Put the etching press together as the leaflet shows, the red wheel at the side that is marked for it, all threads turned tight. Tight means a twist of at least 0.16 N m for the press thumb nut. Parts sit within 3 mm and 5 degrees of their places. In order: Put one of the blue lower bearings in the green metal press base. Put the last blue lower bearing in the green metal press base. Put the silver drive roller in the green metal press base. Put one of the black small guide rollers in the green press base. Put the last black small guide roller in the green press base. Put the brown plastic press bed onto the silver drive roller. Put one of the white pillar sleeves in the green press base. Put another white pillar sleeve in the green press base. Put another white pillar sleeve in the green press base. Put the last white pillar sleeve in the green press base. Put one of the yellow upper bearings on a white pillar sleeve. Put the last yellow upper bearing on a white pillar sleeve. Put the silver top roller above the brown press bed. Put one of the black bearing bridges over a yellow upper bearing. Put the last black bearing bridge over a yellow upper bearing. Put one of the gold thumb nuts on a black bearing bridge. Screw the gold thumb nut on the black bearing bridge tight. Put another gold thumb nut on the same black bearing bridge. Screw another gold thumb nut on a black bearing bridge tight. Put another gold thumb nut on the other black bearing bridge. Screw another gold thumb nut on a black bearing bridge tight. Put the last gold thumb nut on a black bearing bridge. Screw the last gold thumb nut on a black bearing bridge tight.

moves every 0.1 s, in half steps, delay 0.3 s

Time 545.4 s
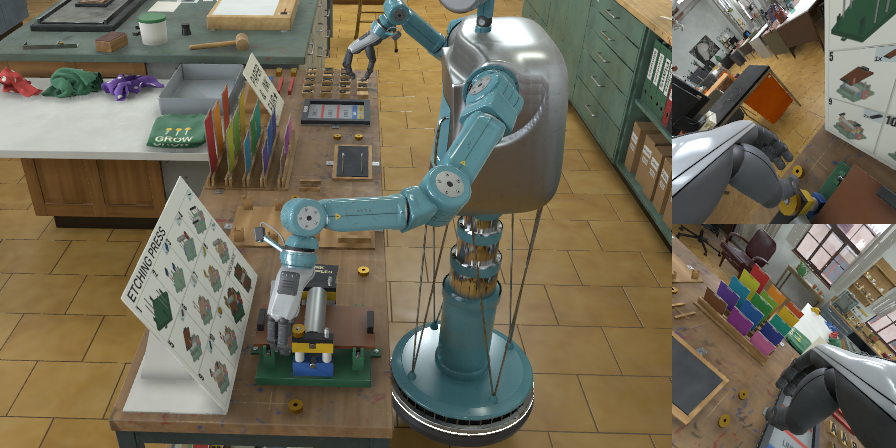C532 R518688762500600500400500505027t514526624i521568625m504568625e598682778 L476710484502600510521490597021t518466622i524430625m506430625e549664530

L521504468
L503504461t492498500
L484502463t494492500
L466502480t498488499
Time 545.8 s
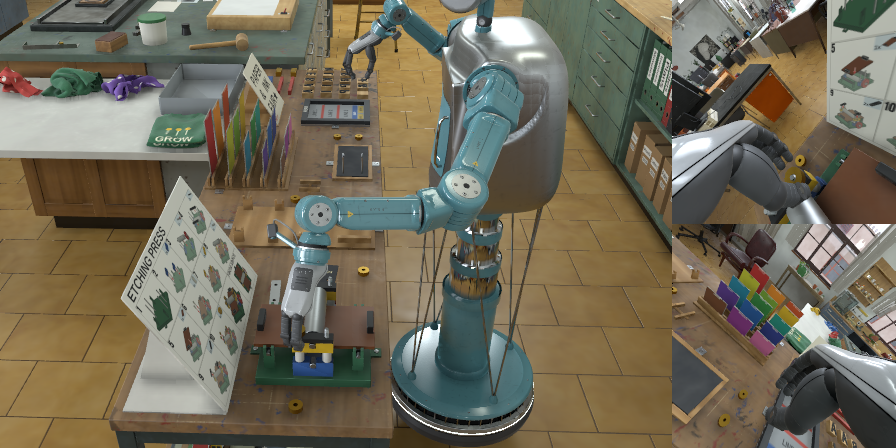C532 R518688762500600500400500505027t514526624i521568625m504568625e598682778 L482710485502599510521490597038t522483625i524430625m506430625e556664527

L457502501t503487499
L464500525t508490499
L475500542t512495501
L497500543t512504502
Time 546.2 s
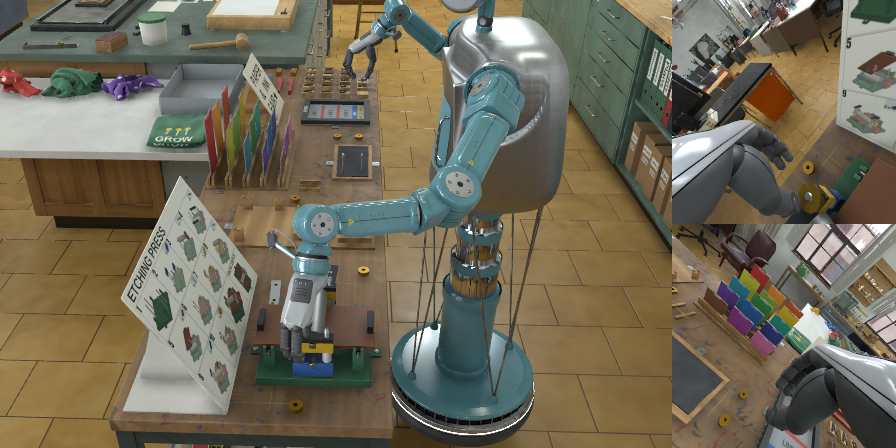C532 R518687762500600500400500504027t514526624i521568625m504568625e598682778 L481710478503599510521489597038t507483624i524430625m506430625e551664529

L518500536t508511503
L527500524497498502500t502514503
L526502517492500502500t497516503
L519500512488500502500t494511501
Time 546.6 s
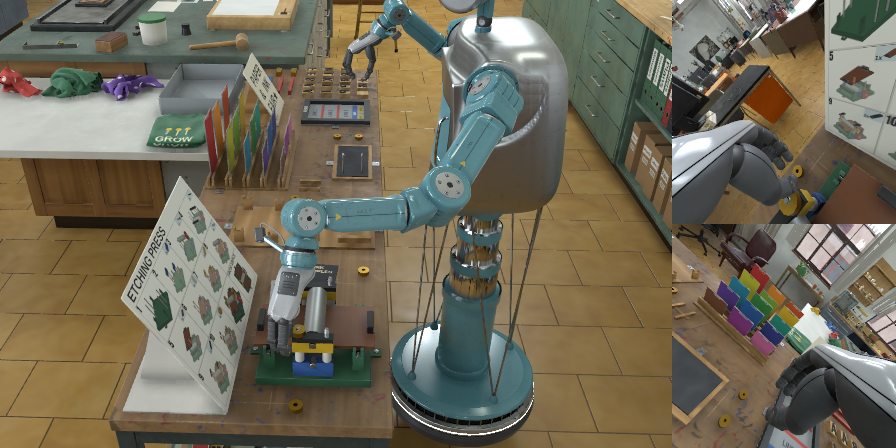C532 R518688762500600500400500505027t514526624i521568625m504568625e598682778 L476710484502600510521490597018t518463622i524430625m506430625e549665530

L508500514488500502500t495504500
L503500510491500500500t496498500
hold
hold
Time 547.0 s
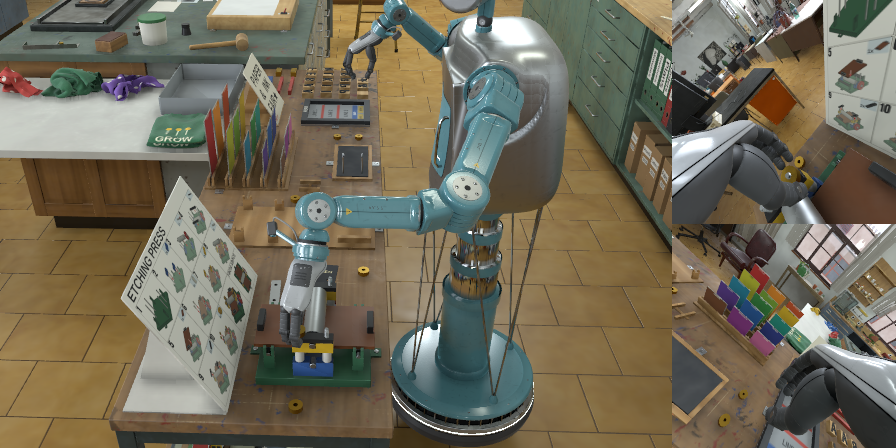C532 R518687762500600500400500505027t514526624i521568625m504568625e598682778 L481710488501600504521496598034t519479625i524430625m506430625e557665527

hold
hold
Lt500495500i500502501m500503500
Lt500493500i500507501m500509500
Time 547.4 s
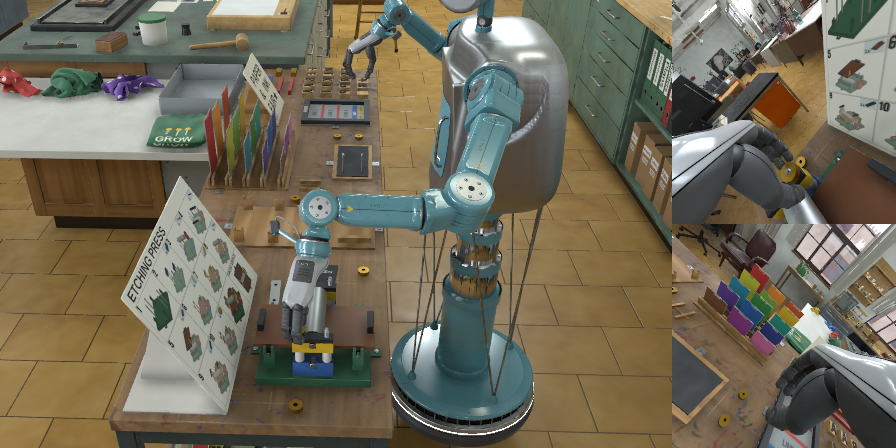C532 R518688762500600500400500505027t514526624i521568625m504568625e598682778 L481710489500600500521500598033t515477625i524430625m506430625e559666526

Lt500493499i500511500m500505500
Lt500494500i500507500m500506500
Lt500497499i499502499m500500499
Lt500492498i498507498m500504498
Lt501484494i498511496m500508496
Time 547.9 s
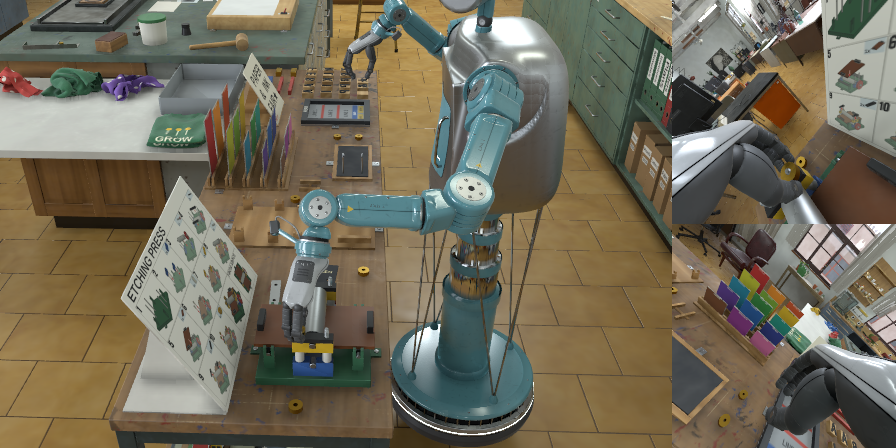C532 R518688762500600500400500505027t514526624i521568625m504568625e598682778 L481710489500600500521500598021t515471625i524435626m506436626e559666526

Lt502478492i498515495m500512495
L501500502500504500500t502479493m500511496
L499500503500520500500t502482494i498513496m500509497e521484488
L498500501500538500500t502480493i497514496m499509496
L498500501501550502500
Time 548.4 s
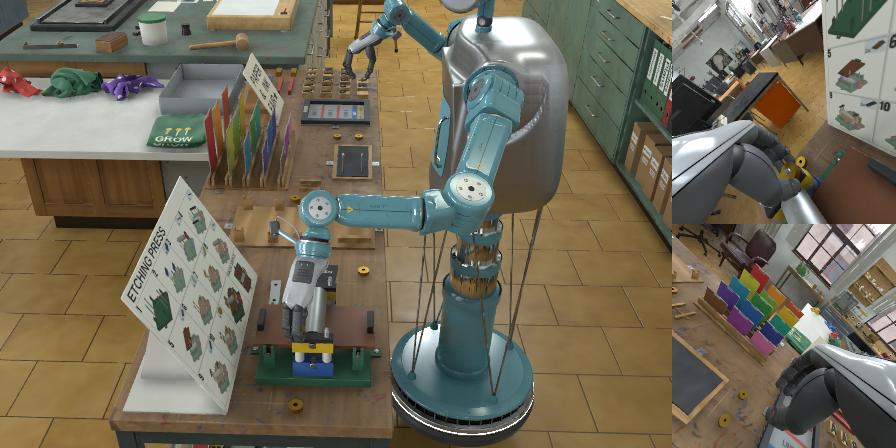C532 R518687762500600500400500505027t514526624i521568625m504568625e598682778 L481710489500600500522500598017t515469624i525436626m506438625e559665526

L500500500501556502500
L500500500500558500500
L498498501500560500500
L498498501500560500500t496480493m501507497
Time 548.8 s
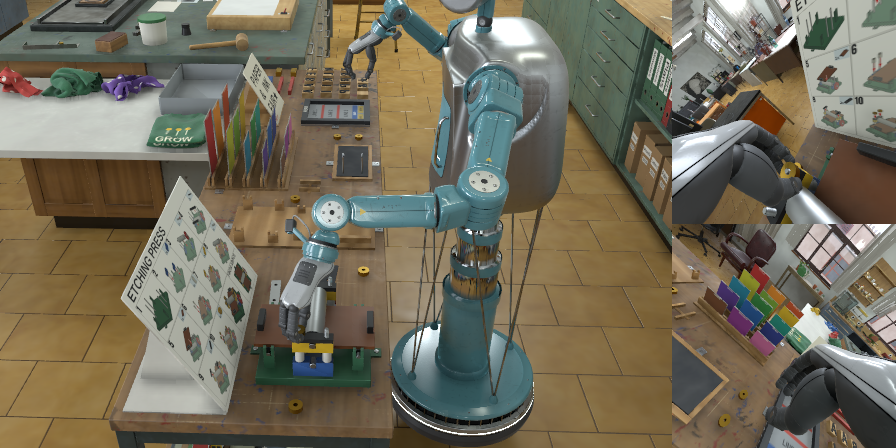C532 R518687762500600500400500504027t514526624i521568625m504568625e598682778 L481710488500600500548500588017t518469624i524436626m505439624e565661523

L498498501500560500500
L498498501501558502500t493481493i498515495m501506498
L497500502501560502500
L497498504500560500500
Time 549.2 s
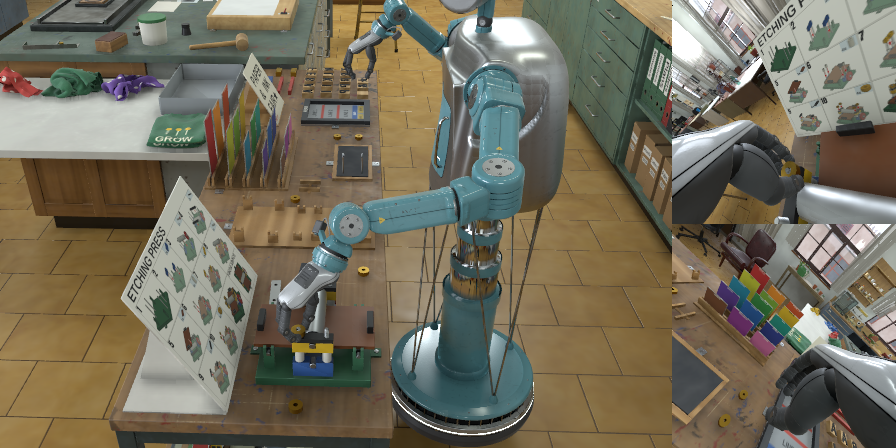C532 R518687762500600500400500504027t514526624i521568625m504568625e598682778 L482710488500600499580500560016t521468624i524435626m505440624e571653520

L497498504502556499500t491480493m501504498
L497500506502538499500t488480493
Lt495486495i499513496m501501499
L497498511t505496499i500504499m500499500
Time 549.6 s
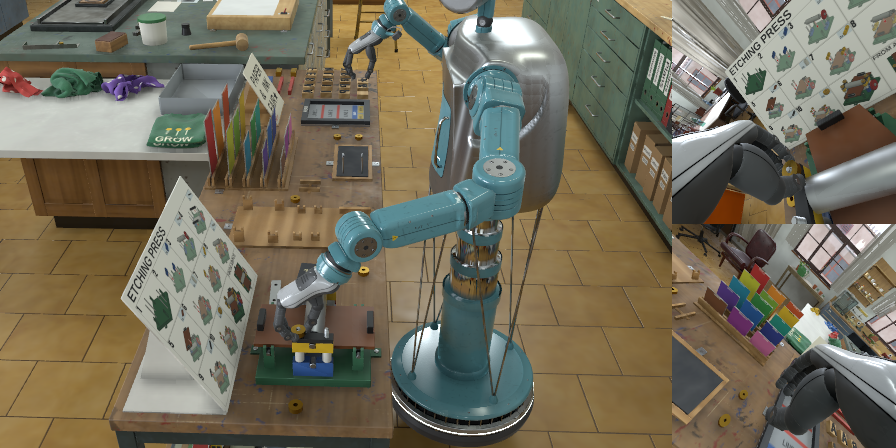C532 R518687762500600500400500504027t514526624i521568625m504568625e598682778 L482710487500600499597500522015t524469624i524435626m505442624e571653520

Lt509501500i500499500m500498501
Lt508502500m499498501
Lt506501500i499498500m500498500
Lt503501500i500497500m500498500
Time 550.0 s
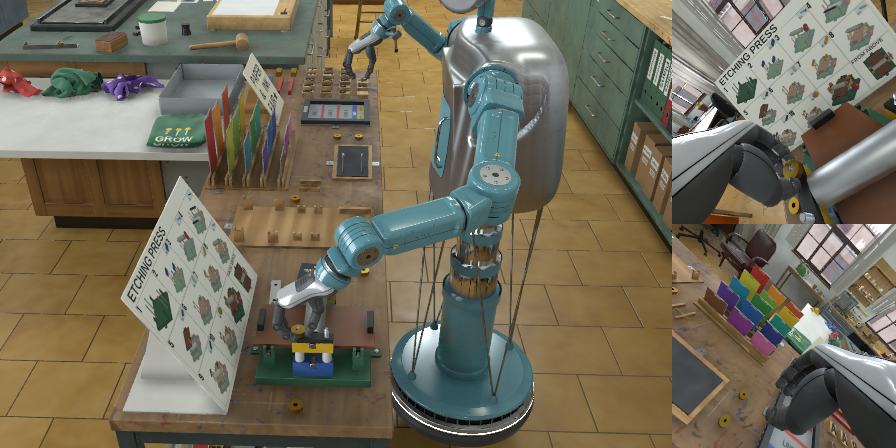C532 R518687762500600500400500504027t514526624i521568625m504568625e598682778 L481710487500600499599500511016t516469624i524434626m505443623e569657521

Lt500504500i500494500m500493500
Lt495506500i500496499m501491500
Lt493505500i500499499m501492500
Lt492505500m501496500
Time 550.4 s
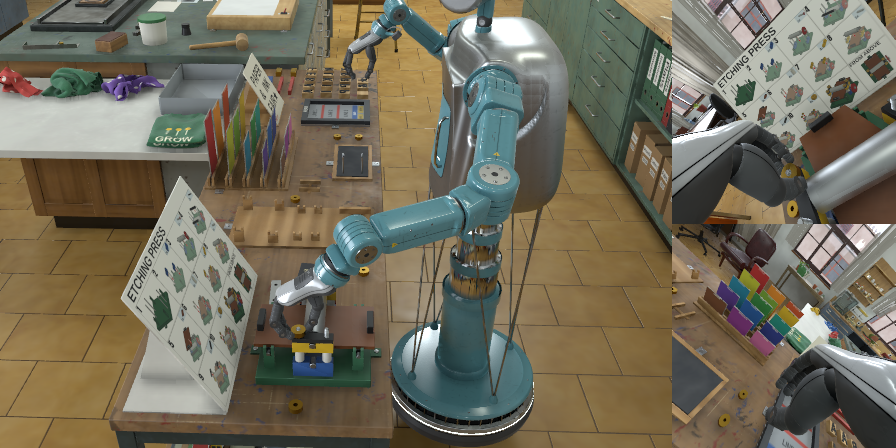C532 R518687762500600500400500505027t514526624i521568625m504568625e598682778 L481710488500600500599500511023t523472624i524431626m505438625e569657521

Lt493504500m501499501
Lt495503500
Lt499499500
Lt502497500
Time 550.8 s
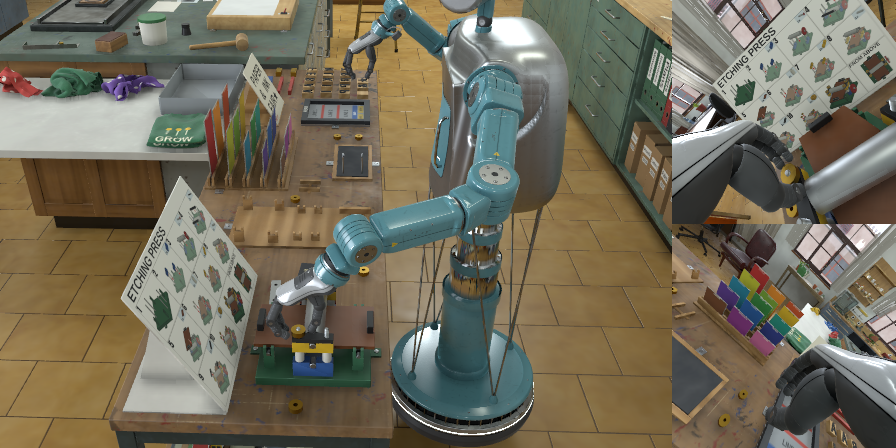C532 R518688762500600500400500505027t514526624i521568625m504568625e598682778 L481710488500600500599500511034t516478624i524429625m506429625e569657521

hold
L500496500
L500480500
L501458502
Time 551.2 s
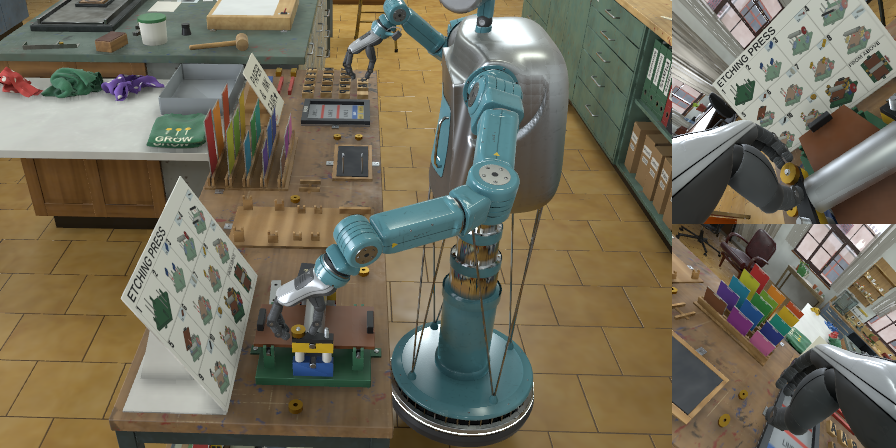C532 R518688762500600500400500505027t514526624i521568625m504568625e598682778 L481710488500600500599500511034t514478624i524429625m506429626e569657521

L500428512
L497410527500502500500t500503500i500498500m500497500
L495418560500504500500
L492442596500506500500i500498500e528404493
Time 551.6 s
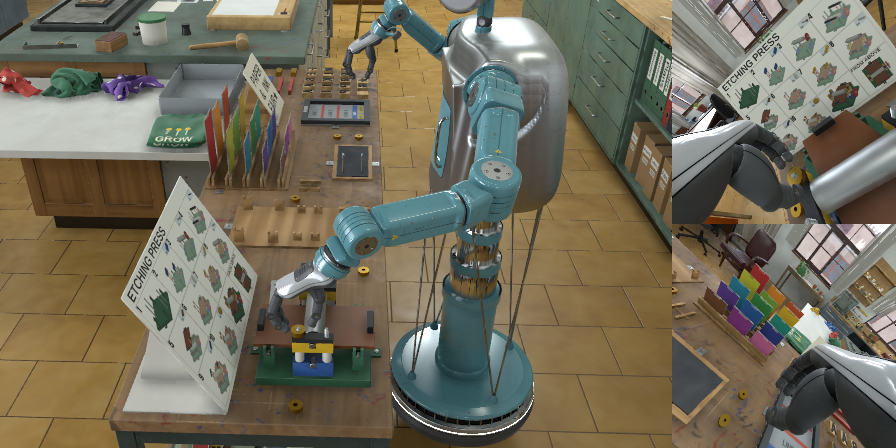C532 R518688762500600500400500505027t514526624i521568625m504568625e598682778 L481704489500600500599500511033t515477624i524429625m506429626e569655521

L493482619500508500500e522412499
L494514627503508501500
L492532628503508501500
L489536628502508499500
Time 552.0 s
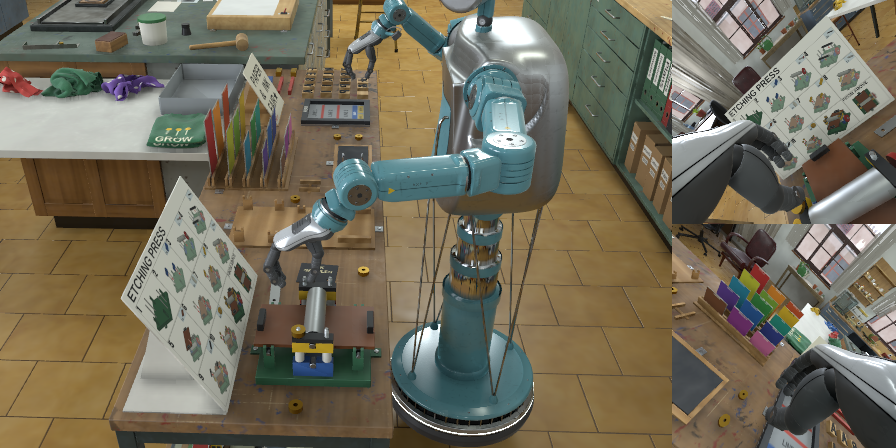C532 R518687762500600500400500505027t514526624i521568625m504568625e598681778 L480689504500600499600500507038t515480624i524427625m506427626e574640519

L491536627502508499500
L492534624503508501500
L490530625501508502500
L491530627500508500500
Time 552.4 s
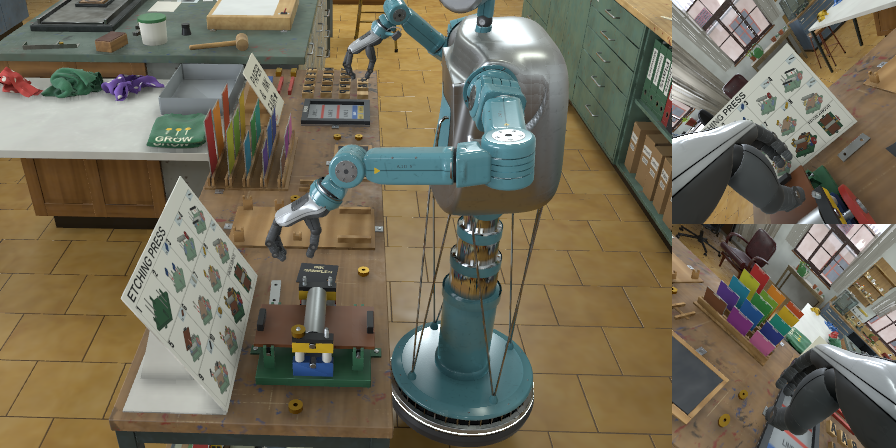C532 R518688762500600500400500505027t514526624i521568625m504568625e598682778 L478696535501600500600499501038t515480624i524427625m506426626e573645519

L491532627500508500500
L491534627500508500500
L491532627500508500500
L491532627500508500500
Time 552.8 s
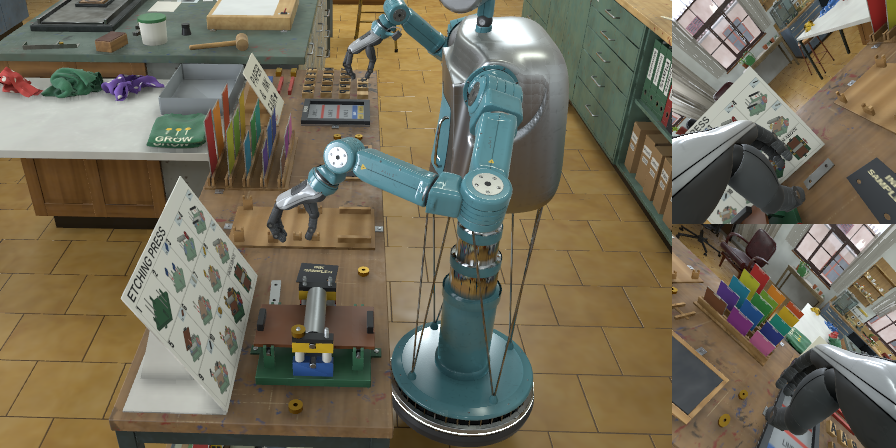C532 R518688762500600500400500505027t514526624i521568625m504568625e598682778 L477702558500600500600500496038t515480624i524427625m506426626e566662523

L491532627500508500500
L493534626500508500500
L493534626503508501500
L493532626503508501500
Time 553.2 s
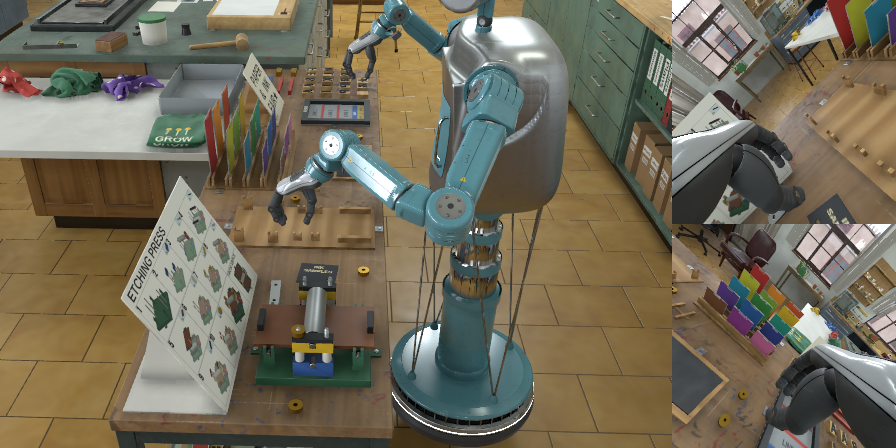C532 R518688762500600500400500505027t514526624i521568625m504568625e598682778 L475709585500600499600500490038t515480624i524427625m506426626e554678534

L493532626500508500500
L491532627500508500500
L491532627500508500500
L492532624500506500500e467516592
